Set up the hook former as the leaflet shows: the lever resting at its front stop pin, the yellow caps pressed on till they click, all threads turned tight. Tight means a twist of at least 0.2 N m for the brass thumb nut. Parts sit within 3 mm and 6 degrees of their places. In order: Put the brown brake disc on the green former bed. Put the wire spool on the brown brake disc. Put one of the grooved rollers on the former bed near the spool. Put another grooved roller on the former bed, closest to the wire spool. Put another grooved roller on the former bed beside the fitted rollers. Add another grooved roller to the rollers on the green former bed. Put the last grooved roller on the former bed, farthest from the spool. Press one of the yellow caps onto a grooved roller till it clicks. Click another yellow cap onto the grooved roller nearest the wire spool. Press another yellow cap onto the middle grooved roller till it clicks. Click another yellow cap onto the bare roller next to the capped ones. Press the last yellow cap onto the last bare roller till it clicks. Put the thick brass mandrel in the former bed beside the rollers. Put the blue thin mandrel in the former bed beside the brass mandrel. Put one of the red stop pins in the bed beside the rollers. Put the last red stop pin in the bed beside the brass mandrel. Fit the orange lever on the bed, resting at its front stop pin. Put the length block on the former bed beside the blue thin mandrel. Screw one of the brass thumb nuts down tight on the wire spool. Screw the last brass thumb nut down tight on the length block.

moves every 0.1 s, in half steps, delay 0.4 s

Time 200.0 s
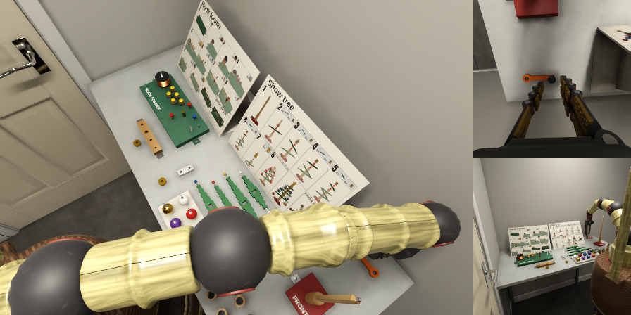C563 R594701277500600501448499585038e496597259

R496538499
R496534499
R496530499498498499462
R494522498
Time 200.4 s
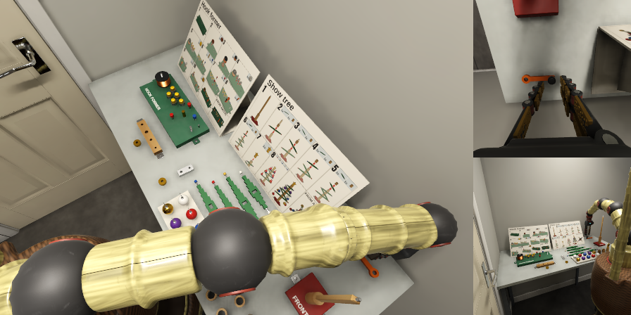C563 R594706277500600501448499585038e496599259

R494514500
hold
R496498499
hold
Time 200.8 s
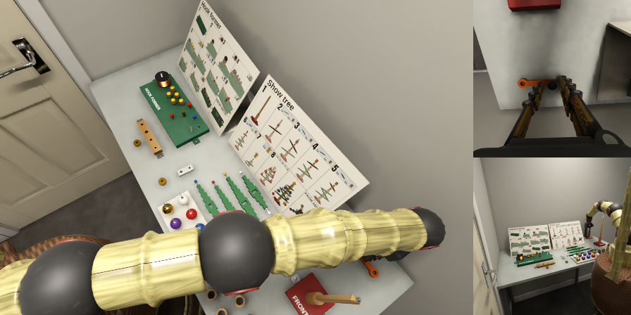C563 R594713277500600500447500585038e498604259

hold
hold
hold
R496482501
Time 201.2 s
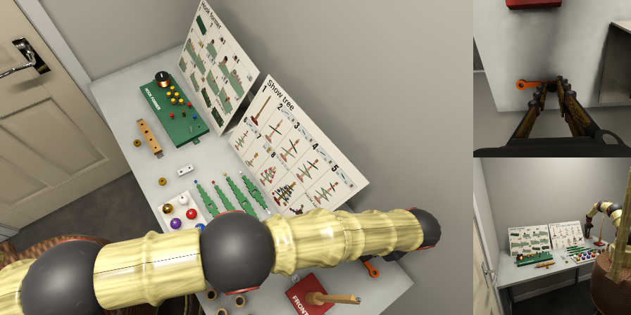C563 R594714277500600500447500585021e498604259

R494468500
R480452499501496498500
R457444497500492500500
R433436494500486500500
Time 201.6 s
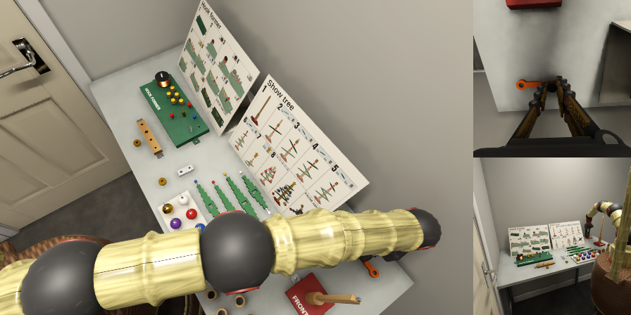C563 R594713277500600500447500585020e497604259

R412436494500480500500
R393440495499476502500
R378444498499474502500
R371448502499472502500
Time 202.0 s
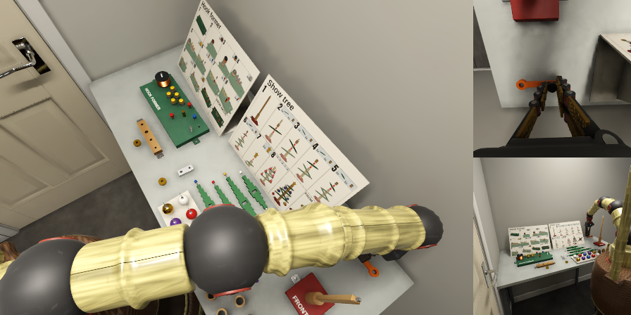C563 R586703276501600501442500582020e491589258

R364454506499470502500
R362460512499468504500
R360468518499468504500
R363474524499468504500
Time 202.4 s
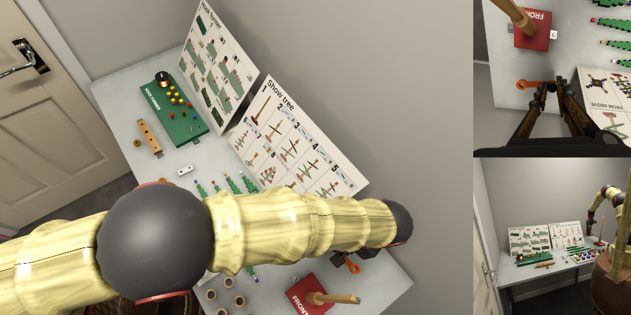C563 R562692276502600501428501569020e474567257

R363480531499468502500
R367484538499468502500
R369488545499468502500
R371492554499468502500
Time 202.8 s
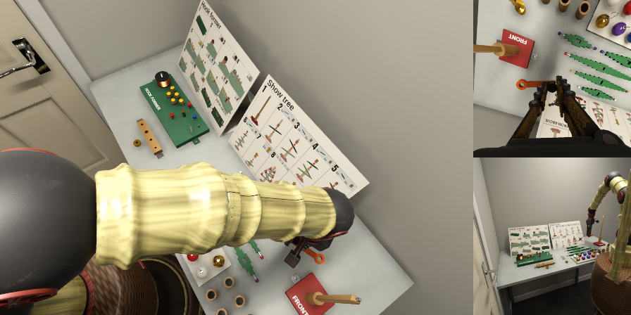C563 R534686280501600501414501551020e454551257

R373496561499470502500
R379500568501470502500
R384502574501468502500
R392502582501468502500
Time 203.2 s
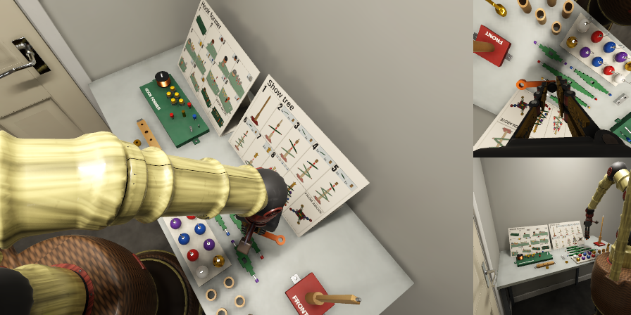C563 R507684289502600500405502530020e436543258

R397504588501468502500
R403506596501468502500
R408508601501468502500
R415510605501468502500
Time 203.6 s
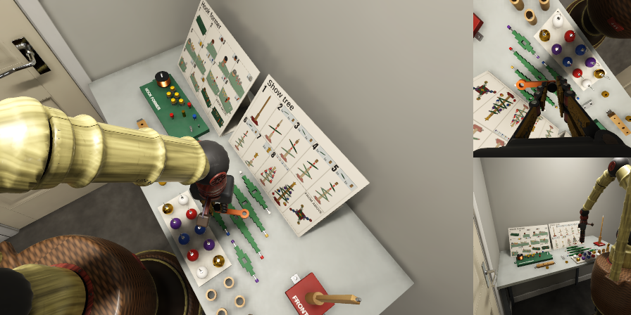C563 R482685305502600500400502508020e423540262

R420512611501468502500
R427514615503470503500
R432516618503470503500
R439518622503468503500
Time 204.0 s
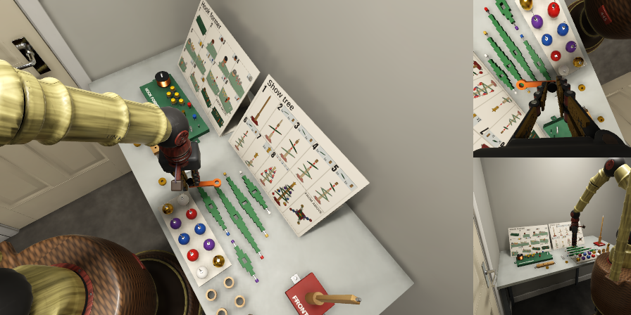C563 R463687326502600499401502485020e418541271

R445518626502468501500
R448518627502468501500
R452516628504468501500
R462516616504472501500
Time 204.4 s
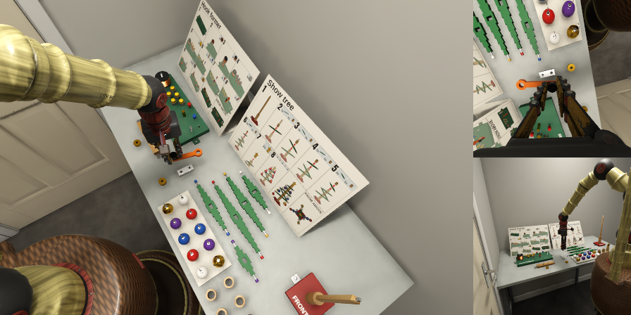C563 R449691351501600500407501464020e416546286

R470514600504476501500
R479514575502482501500
R487512555502488501500
R491508531502492501500
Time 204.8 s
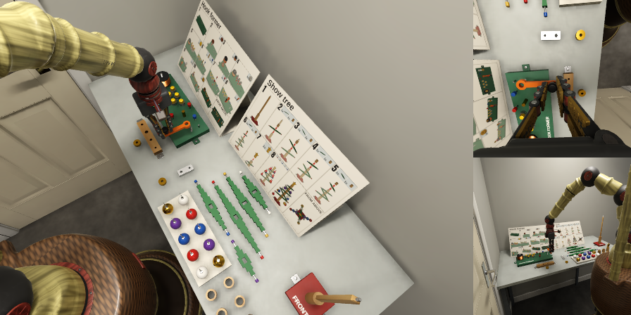C563 R439696377501600499417501444020e414556303

R497504512
R500500500
hold
hold
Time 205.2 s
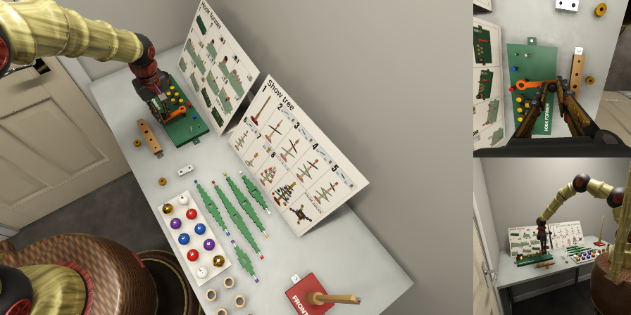C563 R436699389501600499423500436020e414562311

hold
hold
R499496498502500499500
R502496494
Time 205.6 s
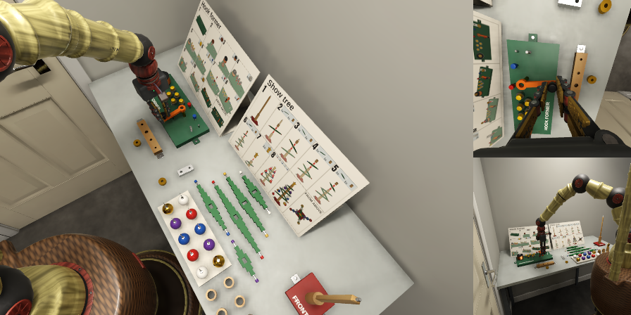C563 R436700390500600500423500436020e414562312

R504496493
R504496495
hold
hold
hold
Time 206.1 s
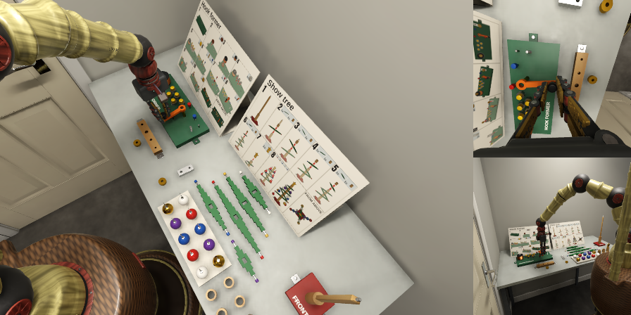C563 R436700389501600501423501436020e414562311

hold
hold
hold
R499500496499500502500
R499504496
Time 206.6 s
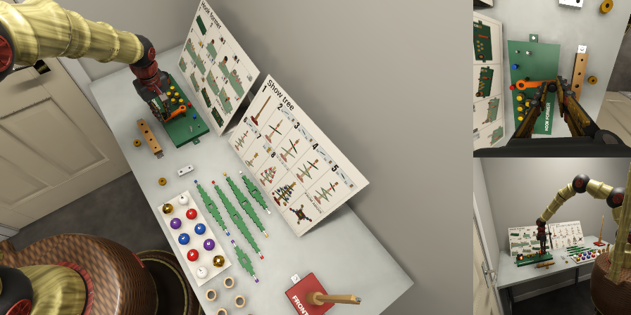C563 R436700389501600501423501436020e414562311

R499506498
R501506498
R499504498
R501504496
R501506498
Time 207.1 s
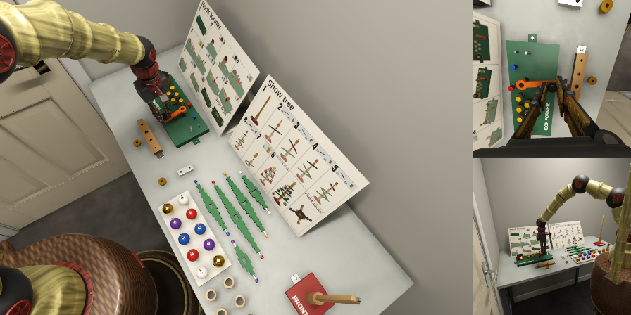C563 R436701389500600500423500436020e414563312

R501508498
R499506498
R499506498
R499506496
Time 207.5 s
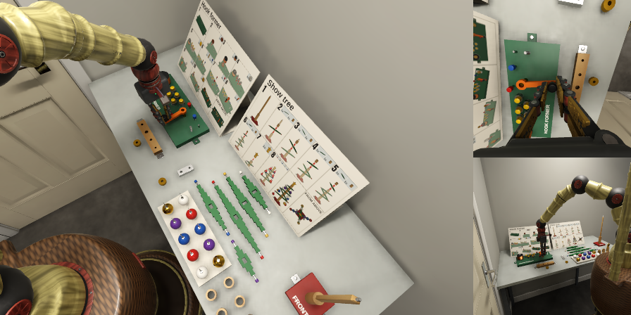C563 R436703389500600500423500436020e415564313

R501506496
R501504498
R501504498
R499506498
